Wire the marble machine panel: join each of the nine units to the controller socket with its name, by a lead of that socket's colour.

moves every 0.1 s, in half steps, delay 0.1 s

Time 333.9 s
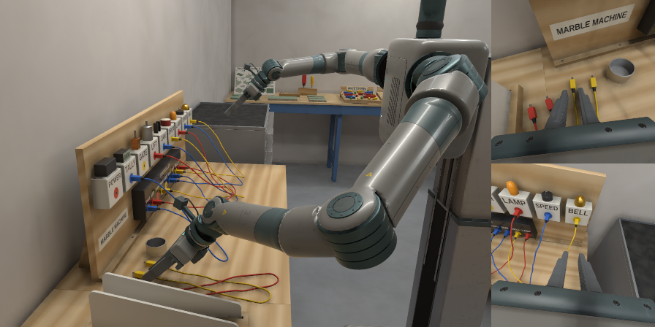C518 R480584668430571507509500600024e609528686 L442645459432571518525500597023e545573388

L490454502
L492454501
L494466500
hold
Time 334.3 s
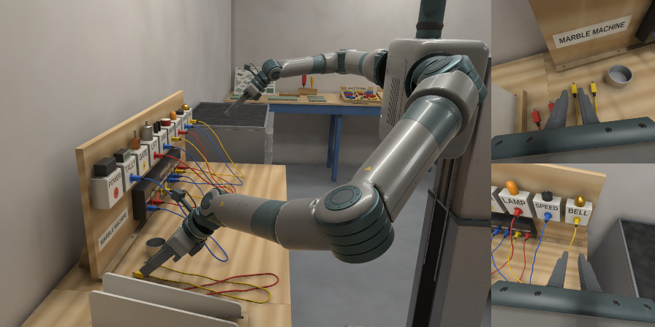C518 R480584668430571507509500600024e609528686 L440639459432571518525500597023e543569387

L499492498
hold
hold
L494510502500502500500
L487522505500504500500
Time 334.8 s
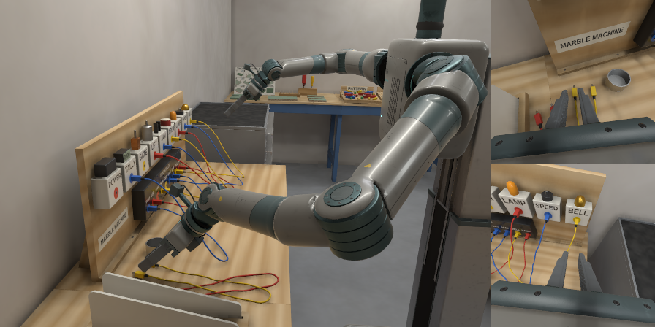C518 R480584668430571507509500600024e609528686 L440637459432571518525500597023e543568387

L484532509500506500500
L484534509
L487534505
L490530502
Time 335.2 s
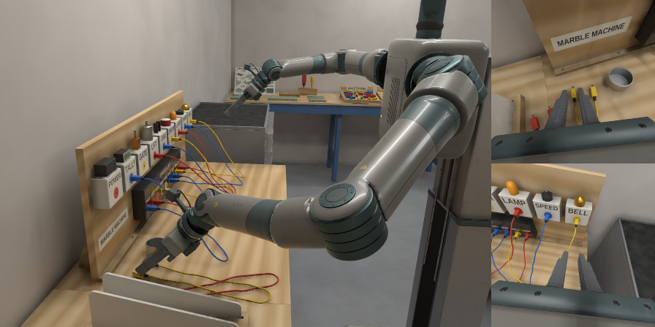C518 R480584668430571507509500600024e609528686 L437641460432571520528500596023e541570389

hold
hold
L502502499
hold
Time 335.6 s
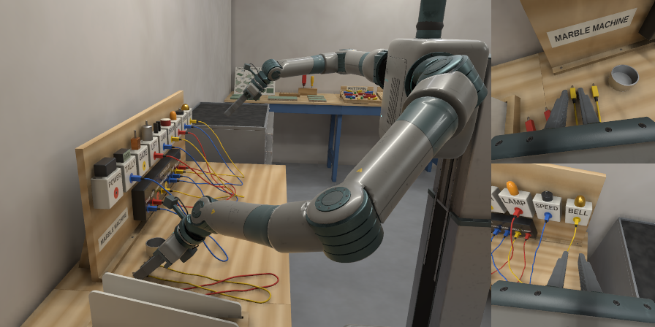C518 R480584668430571507509500600024e609528686 L436645461432571520528500596023e541572391

L502502499500500500476
hold
hold
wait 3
L512480497
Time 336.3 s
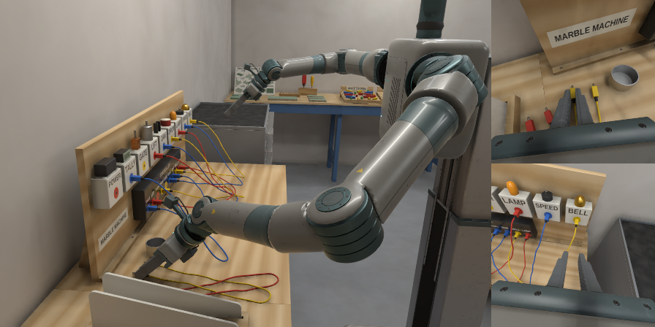C518 R480584668430571507509500600024e609528686 L436645461432571520528500596012e541572391

L525454497
L537414496e511456463
L547384494500498500500e512442456
L549366493e512434454
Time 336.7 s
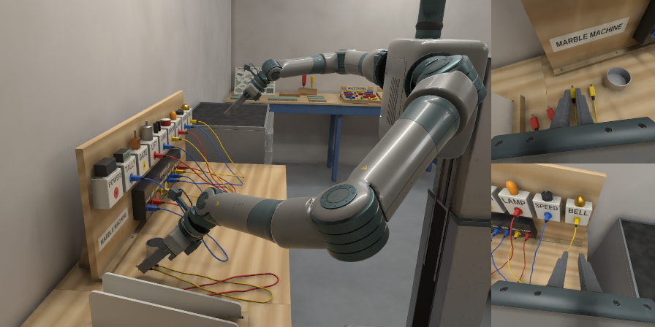C518 R480584668430571507509500600024e609528686 L439637461432571520528500596012e542570388

L549358493500496500500e511434459
L547356494502496499500e510432461
L546356497502496499500
L549358508500496500500
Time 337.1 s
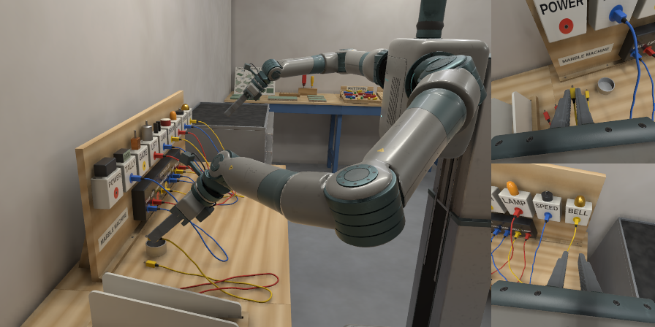C518 R480584668430571507509500600024e609528686 L447615460431570518526500597012e544559381

L547364526500494500500
L543388563
L534418596500494500500
L526452628e412510587
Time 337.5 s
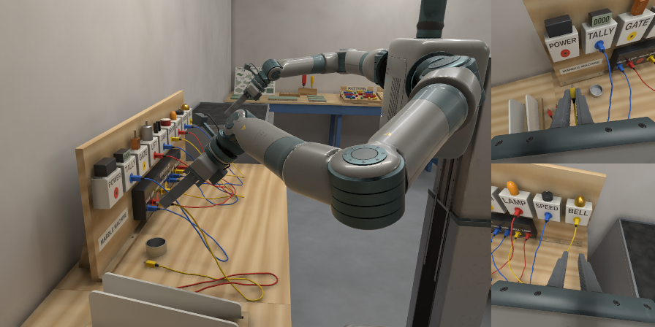C518 R480584667430571507509500600024e609528686 L454595465431570517523500597012e543551379

L520476641500494500500e403520608
L518490646e403520623
L517496649500496500500
L517496649500496500500
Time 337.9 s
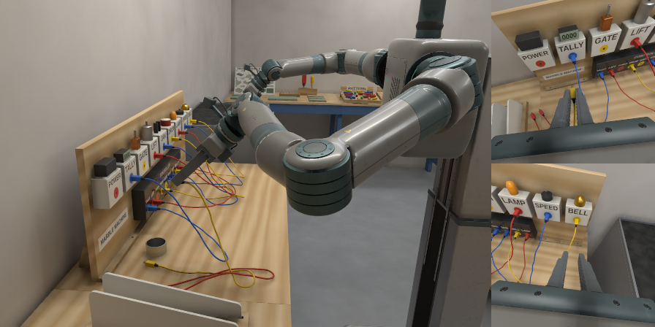C518 R480584668430571507509500600024e609528686 L457591487431571514520500598012e529553394

L517498649500496500500
L517496649500496500500e431518651
L516496647501496502500e440512651
L516496647501496502500e450510654
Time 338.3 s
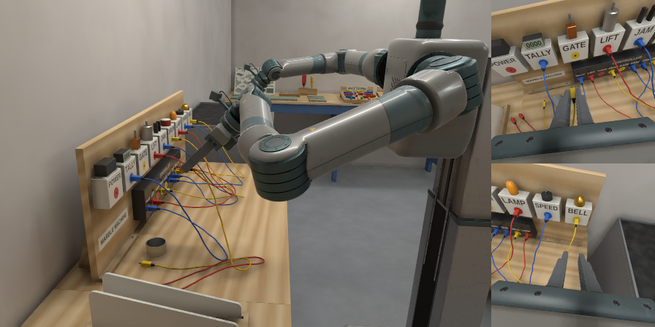C518 R480584668430571507509500600024e609528686 L459591511431571513518500598012e517558416

L518498646501496502500e460508656
L518496646500496500500e468506662
L516500647500496500500e477502656
L511512644502496499500e489508653
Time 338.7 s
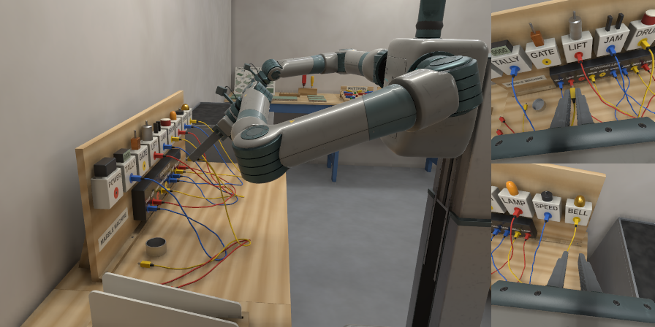C518 R480584668430571507509500600024e609528686 L461591534430571511515500599012e509559440

L505530636503494501500e499514643
L491564607
L478596574501496502500
L464624540500496500500
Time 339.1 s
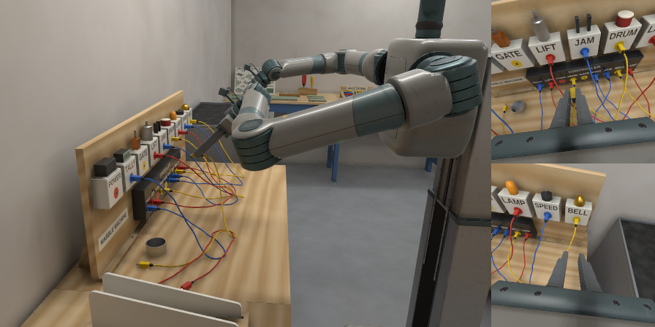C518 R480584668430571507509500600024e609528686 L461597555430571509512500599012e508560463

L459634521e526560533
L451632518503496501500e527554534
L452620526e524544544
L463590537501498502500
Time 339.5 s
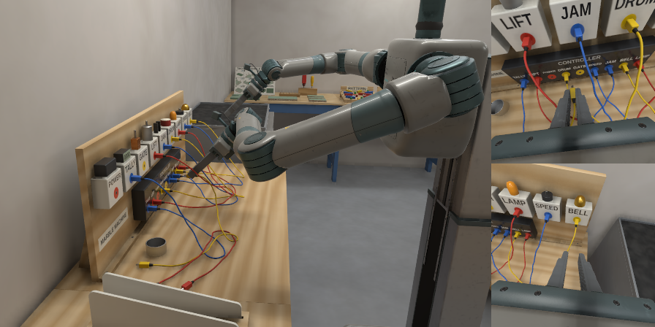C518 R480584668430571507509500600024e609528686 L454617561430571507510500600012e512569471

L482560542
L494528533500500500500
L500512517
hold
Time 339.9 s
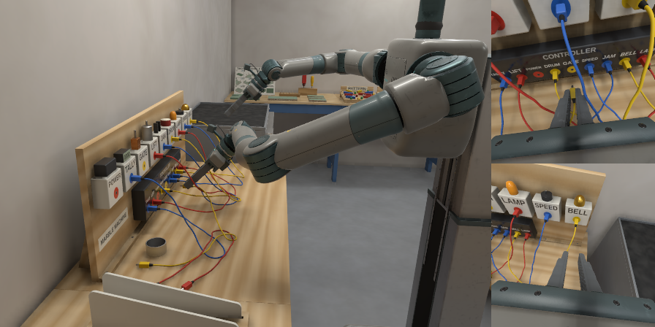C518 R480584668430571507509500600024e609528686 L450627567429571506509500600012e515573479

hold
hold
hold
L481496501
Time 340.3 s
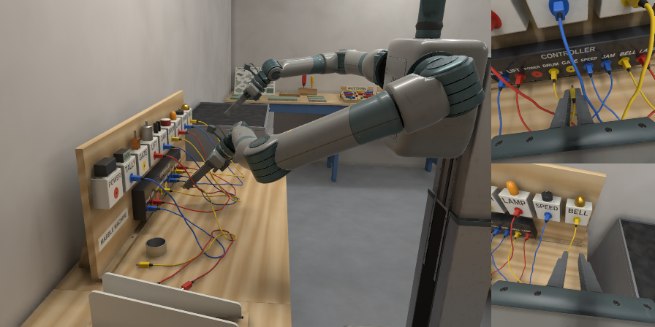C518 R480584668430571507509500600024e609528686 L450628567430571506509500600012e515574479

L461496505
L442494506
L438496506
L441496504
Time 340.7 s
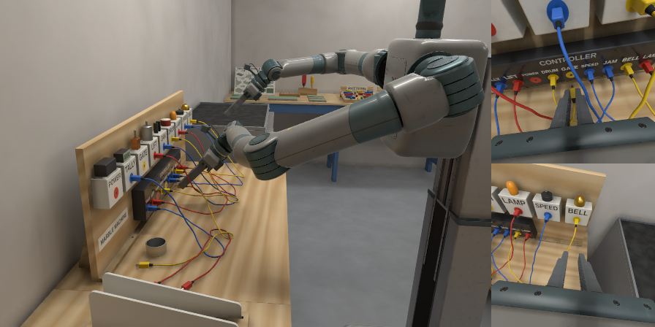C518 R480584668430571507509500600024e609528686 L444628568430571506509500600012e515573482

L450496503
L458496502
L463498500e500484526
L470498499
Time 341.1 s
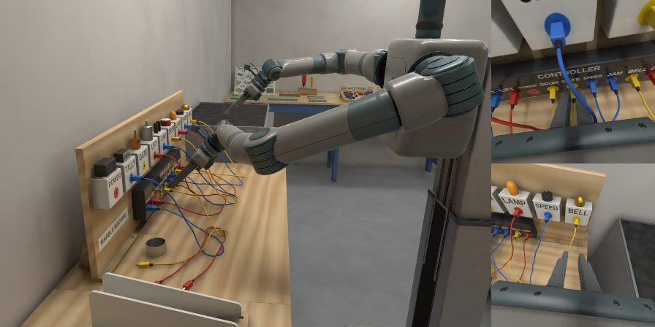C518 R480584668430571507509500600024e609528686 L436628569430571506509500600012e515571485

hold
hold
hold
hold
L497498497
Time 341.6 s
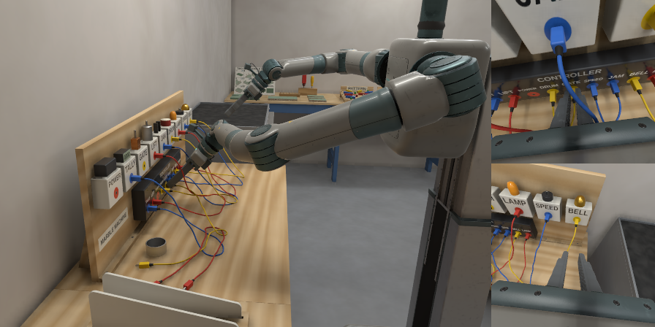C518 R480584668430571507509500600024e609528686 L435628569431572506509500600012e515569487

L506496498
L507496497
hold
hold
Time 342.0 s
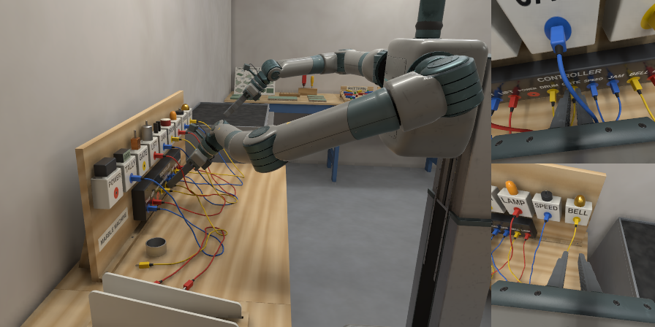C518 R479585668430571506509500600024e609528686 L435628569430571506509500600012e515569486

hold
hold
hold
L506496498501500502512
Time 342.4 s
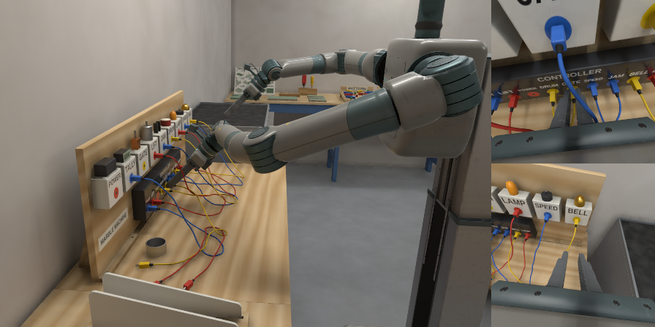C518 R480584668430571507509500600024e609528686 L435628569430571506509500600012e515570486

hold
hold
L504498499500500500500
L512490497
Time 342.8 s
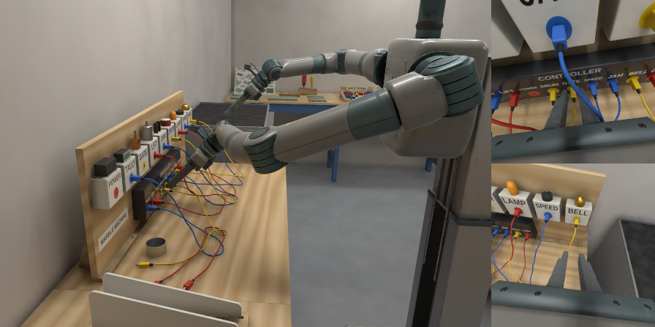C518 R480584668430571507509500600024e609528686 L436627569429570507509500600023e515570485

L526472496
L547446494500496500500
L567420490500494500500e485478484
L580400489500488500500e484468492
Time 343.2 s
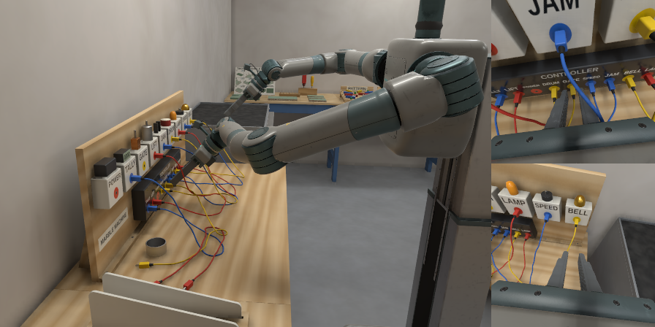C518 R480584668430571507509500600024e609528686 L440623569429571506508500600023e514570484

L584388490500486500500
L585382487500482500500
L586382478500480500500
L576390454500478500500e487462499
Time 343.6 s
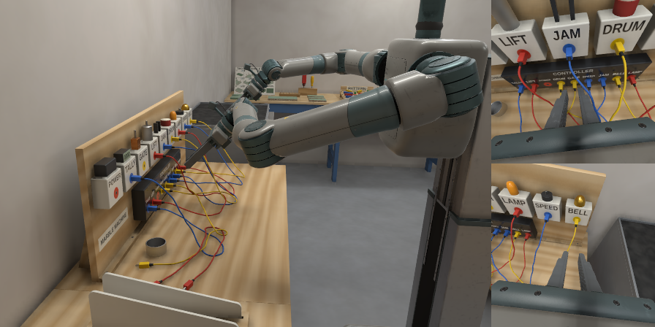C518 R480584668430571507509500600024e609528686 L453606567429570501501499600023e512565482

L561408421499478498500
L539432387499476498500
L516460364499478498500
L501482353498478501500e489506403
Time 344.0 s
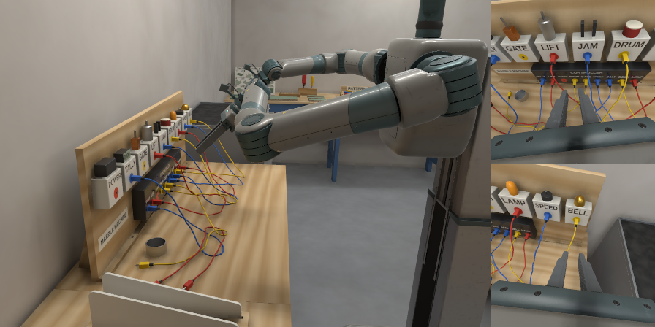C518 R480584668430571506509500600024e609528686 L462592556430571493490499599024e509560478

L492494348498480501500e493508393
L490498347498480501500e496502389
L490496347500480500500e493476382
L491498349500480500500e489444377
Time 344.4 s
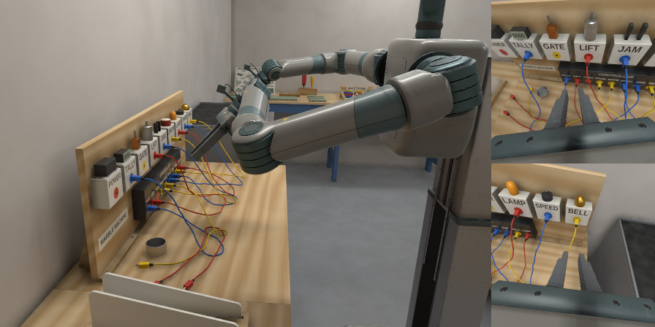C518 R480584668430571507509500600024e609528686 L461591532431571486479499598024e508561461

L490496347500480500500e489414371
L492500348499480498500e494400373
L492498348499480498500e503398378
L492498348499482498500e516426384
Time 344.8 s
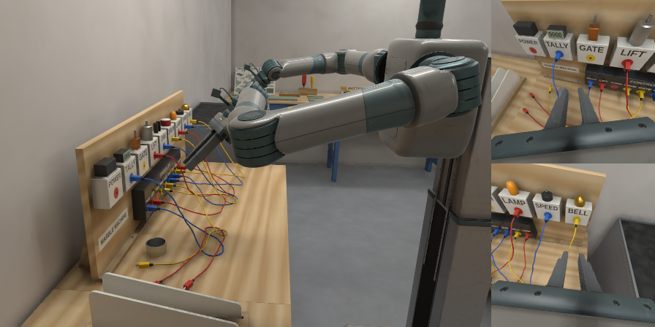C518 R480584668430571507509500600024e609528686 L459591509432570479469499595024e507551441

L492498348499482498500e527454386
L491500349499482498500e536476386
L491500349499480498500
L491502349500480500500
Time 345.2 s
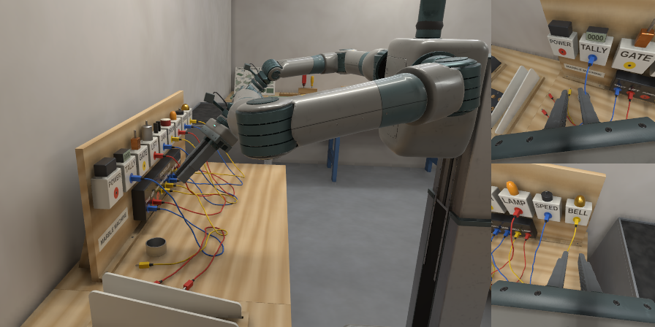C518 R480584668430571507509500600024e609528686 L457591485435571472460500592024e510541422

L491504350500480500500
L490520357500480500500e550502411
L490546373500478500500
L489580399500478500500
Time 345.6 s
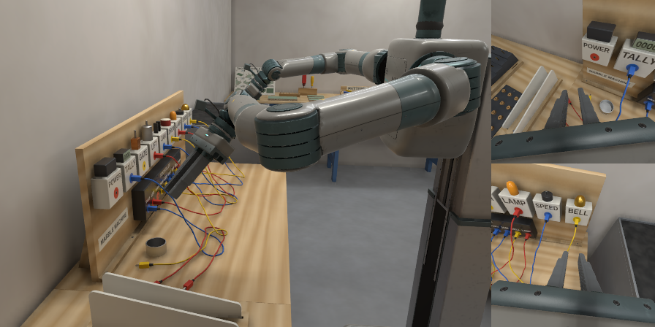C518 R480584668430571507509500600024e609528686 L456593462439571465450500587024e518541405

L491610435500478500500
L492630464500480500500e504570520
L493640488500482500500e495572536
L490640497500484500500e494572543
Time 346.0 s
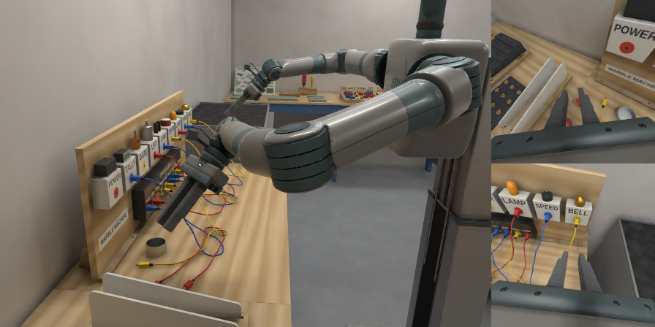C518 R480584668430571507509500600024e609528686 L454610451444571458440500580024e522548400

L487636501500486500500e493572548
L483620500e496564545
L483596500e497550536
L487564499501498502500
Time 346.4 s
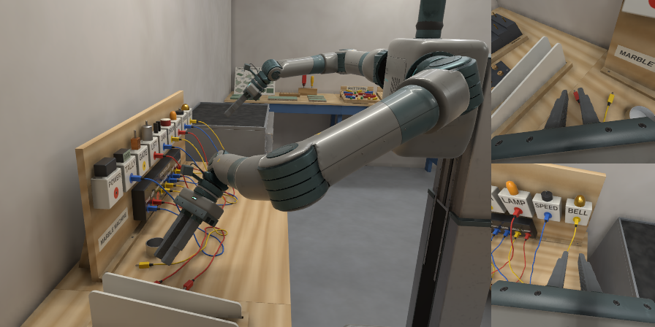C518 R480584668430571507509500600024e609528686 L451631451447571453434500575024e521559407

hold
L497512499
hold
hold
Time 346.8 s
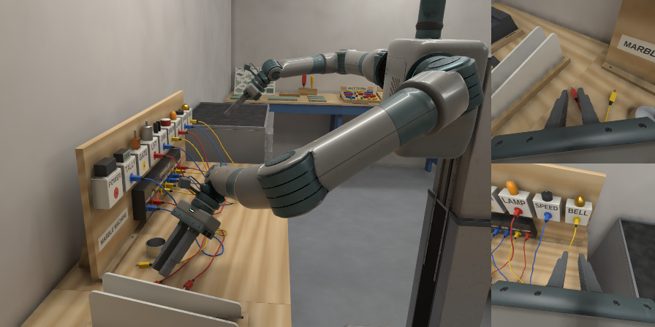C518 R480584668430571507509500600024e609528686 L450637451447571453434500575024e521563410

hold
L495514493
L491530489500502500500
L488542487
L491542489
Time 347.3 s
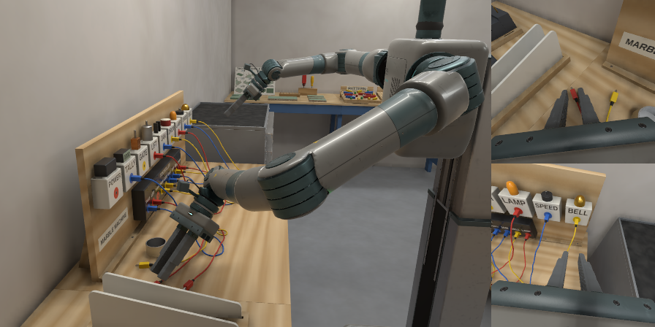C518 R480584668430571507509500600024e609528686 L449640451447571453434500575024e522564410

L494530491
hold
hold
hold
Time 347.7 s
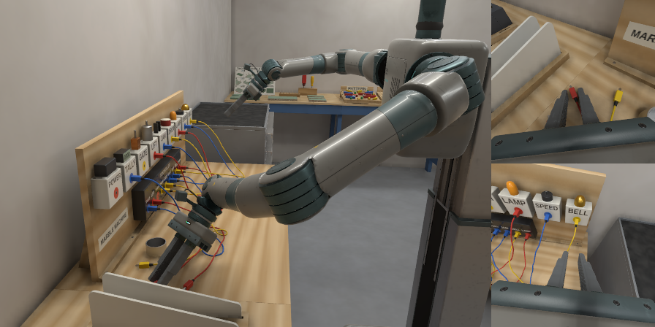C518 R480584668430571507509500600024e609528686 L448645450446571454434500576024e523567411

hold
L501500497500500500476
hold
hold
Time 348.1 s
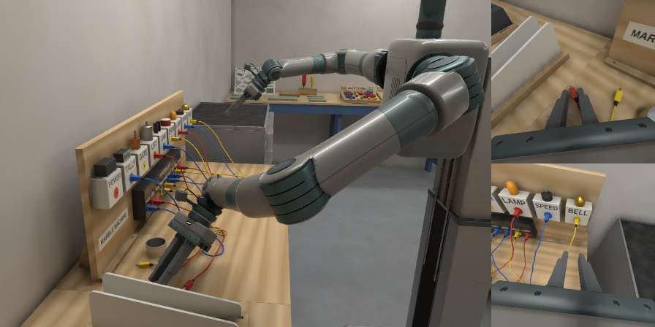C518 R480584668430571507509500600024e609528686 L448645450446571454434500576012e523567411

hold
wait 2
L511480496
L522454495502502499500e501474480
L528416495502504499500e502452462
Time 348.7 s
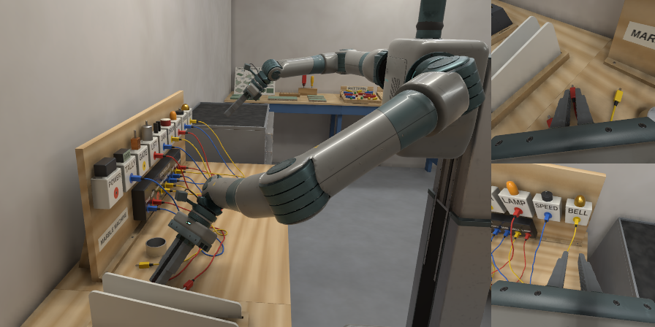C518 R480584668430571507509500600024e609528686 L448645450447571454434500576012e523567411

L530386494500508500500e502438456
L524366495500512500500e504430451
L518356497500516500500e506424450
L512352497500518500500e508424451
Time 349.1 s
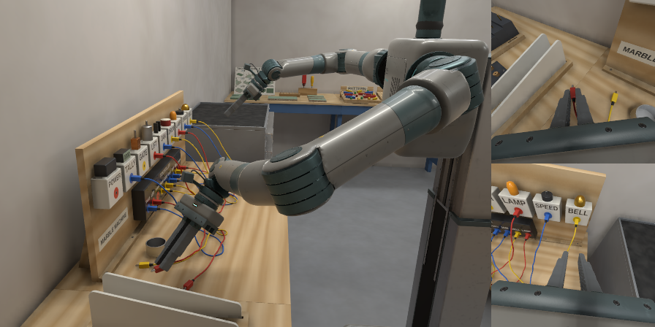C518 R480584668430571507509500600024e609528686 L452629449445571456438500578012e523558404

L510352498500520500500e507418458
L512356513500522500500
L512364534500522500500
L513390570500524500500
